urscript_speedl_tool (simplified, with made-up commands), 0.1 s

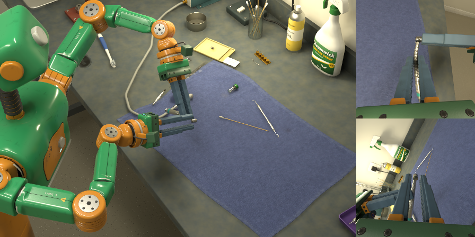R -15 1089 1085, 84 26 48, 0 87 -49, 15. L -21 1101 1133, 24 69 -68, -75 -32 -58, 9. Camera 1215, -3 70 71, 100 4 0

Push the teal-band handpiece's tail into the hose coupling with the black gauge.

right: speedl(in_tool([-0.004, 0.001, -0.006, 0.00, 0.00, 0.00]), a=5)
right: rq_move(190)
left: speedl(in_tool([0.000, 0.000, 0.000, 0.00, 0.00, 0.00]), a=5)
left: rq_move(255)
